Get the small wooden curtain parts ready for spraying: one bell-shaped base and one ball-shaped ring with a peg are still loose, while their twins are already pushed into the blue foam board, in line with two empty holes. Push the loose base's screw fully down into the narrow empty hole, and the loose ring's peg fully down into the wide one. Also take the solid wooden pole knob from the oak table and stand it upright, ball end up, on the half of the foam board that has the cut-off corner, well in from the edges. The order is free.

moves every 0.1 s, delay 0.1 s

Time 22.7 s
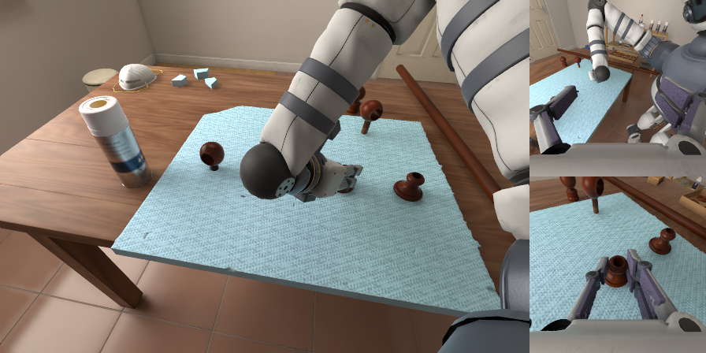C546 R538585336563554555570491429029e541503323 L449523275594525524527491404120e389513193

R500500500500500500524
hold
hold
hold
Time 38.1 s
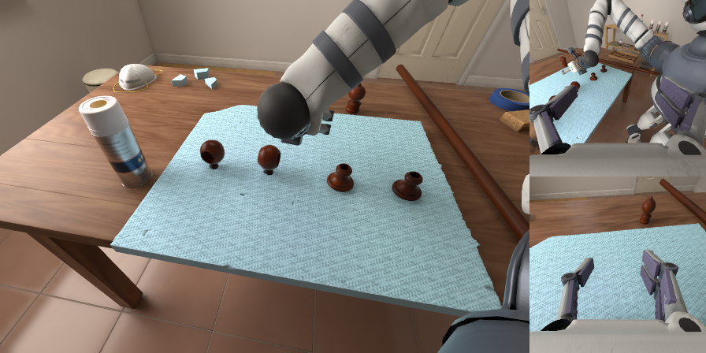C546 R523574367525555580595501470076e555495319 L449523275594525525527491404120e389513193

R537503536500500500500
R538503537
R537503537500501500500
R537503536e519509497
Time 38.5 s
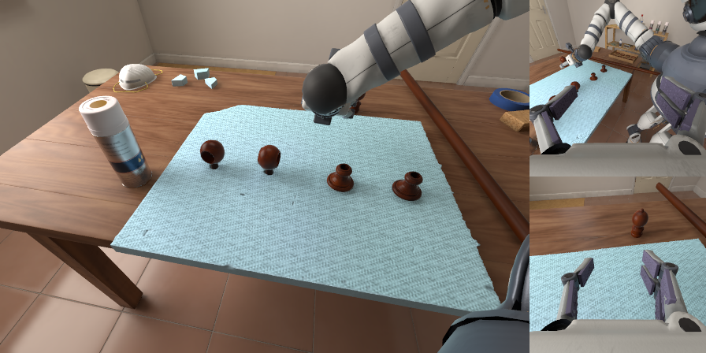C546 R539575383525555579595501469076e571500318 L449523275594525525527491404120e389513193

R537503537500501499500
R537502536
R536502535
R532501532500500500500
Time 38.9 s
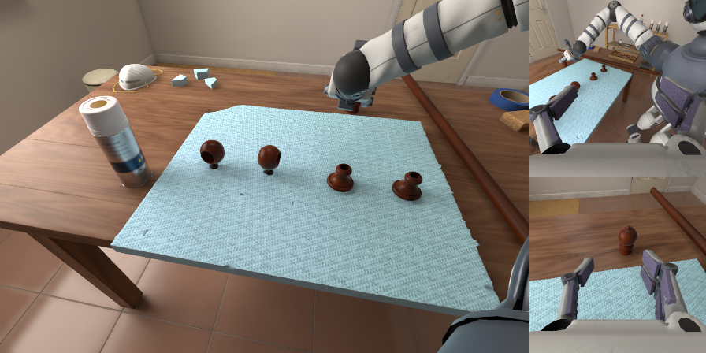C546 R554576399527556578595500468076e578504317 L449523275594525525527491404120e389513193

R524501524
R515501515
R508500507
hold
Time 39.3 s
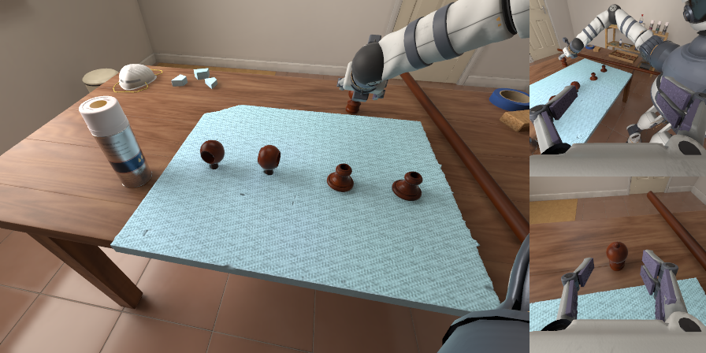C546 R563577408526556578595500468076e581507318 L449523275594525525527491404120e389513193

hold
hold
hold
R500506507500501500488
R501512514
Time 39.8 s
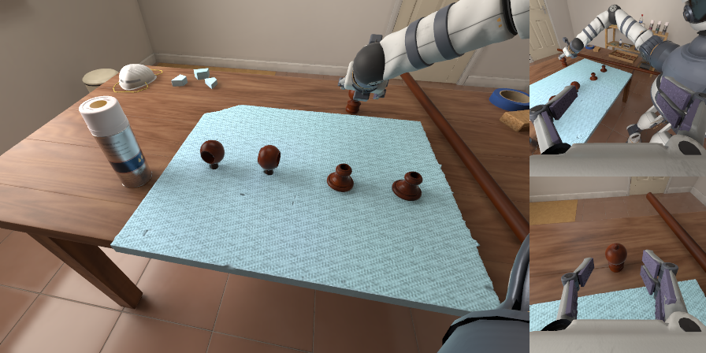C546 R563577409526556579595500468076e581507318 L449523275594525524527491404120e389513193

R504516520
R506517523
R507515520
R505511516
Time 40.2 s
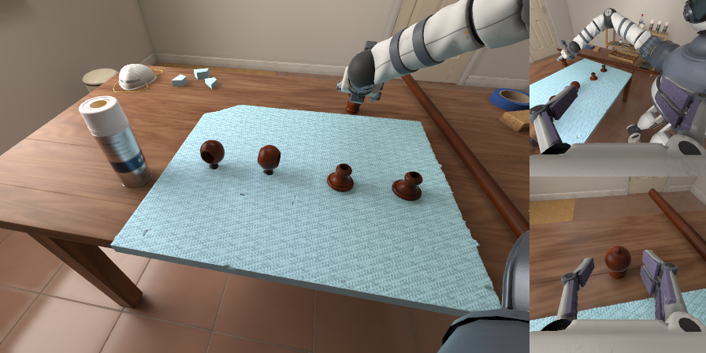C546 R565583417528556578594500467073e575512322 L449523275594525525527491404120e389513193

R502505509
hold
hold
R500500500501500500460
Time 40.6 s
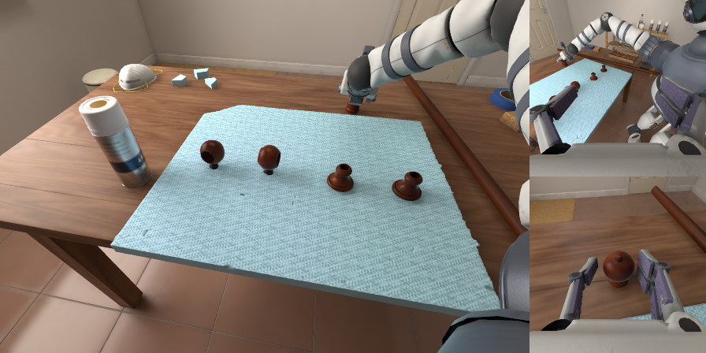C546 R566586421527556578594500467064e572516324 L449523275594525525527491404120e389513193

R500500500500500500460
R500500500500500500460
hold
R500500500500500500460
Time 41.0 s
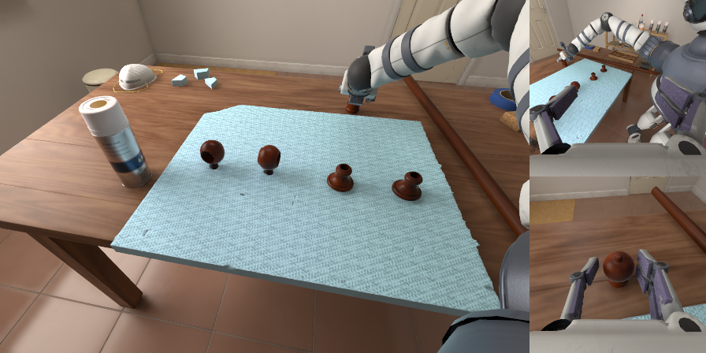C546 R566586421527556578594500467045e572516324 L449523275594525524527491404120e389513193

R500500500500500500490
R500500500500500500490
R500500500500500500490
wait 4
R500493499
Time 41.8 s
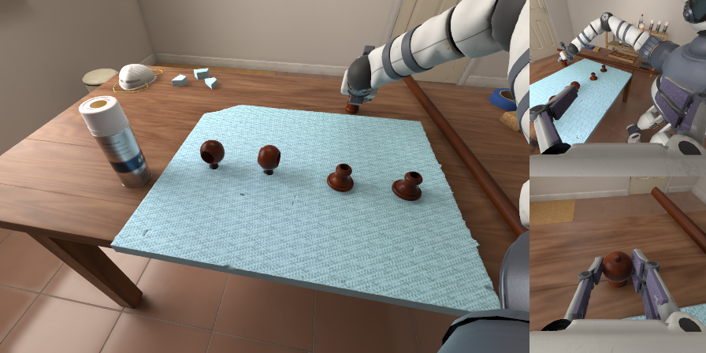C546 R566586421527556578595500467044e572516324 L449523275594525524527491404120e389513193

R498484498
R493474494500499500500
R488467490500498500500
R477470482499493500500e511476485
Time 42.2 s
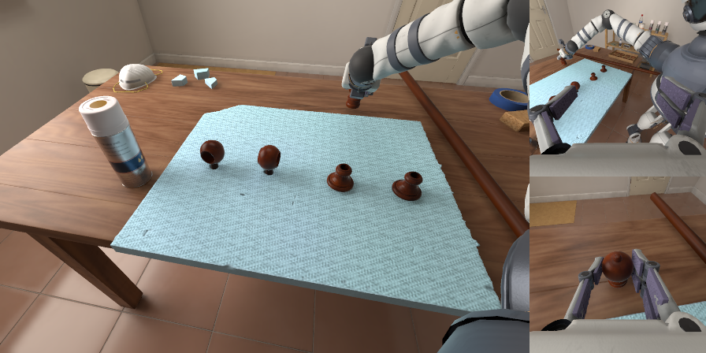C546 R565580420526556579595500468044e574512322 L449523275594525524527491404120e389513193

R468480474499488500500e513480485
R463490470500486500500e513487487
R461498469499486500500
R460503468499486500500e516505493
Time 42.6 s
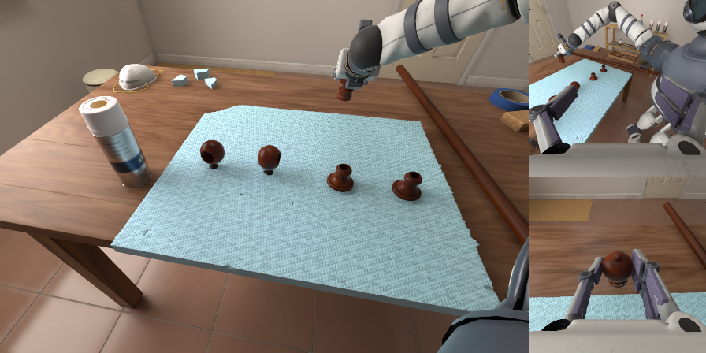C546 R553570409514556582598500483044e580504316 L449523275594525524527491404120e389513194

R460503467499486500500e523518495
R460502467499485501500e521520496
R460502468499485501500e515518498
R461504469500486500500e511520501
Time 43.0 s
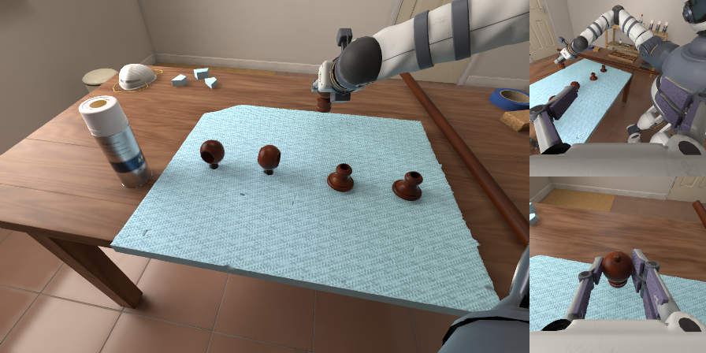C546 R536571395498557582600500503044e587508314 L449523275594525524527491404120e389513193

R465505472500487500500e508522503
R471508476500488500500e506520503
R477512481499490501500e503516503
R484514486499494501500e497513505
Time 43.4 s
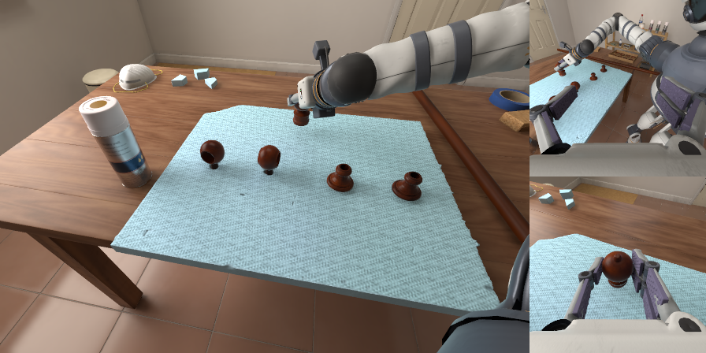C546 R521573383483557581598499521044e590516315 L449523275594525524527491404120e389513193

R490513492
R495508496
hold
hold
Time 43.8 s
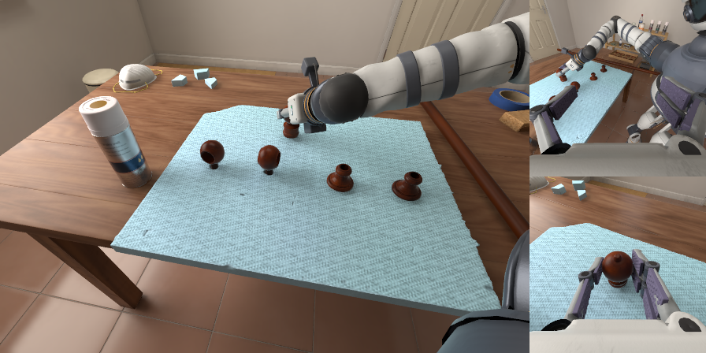C546 R516578378478557579596500526044e589519317 L449523275594525524527491404120e389513193

hold
R500501500
R500502500
R500503500
R500503500
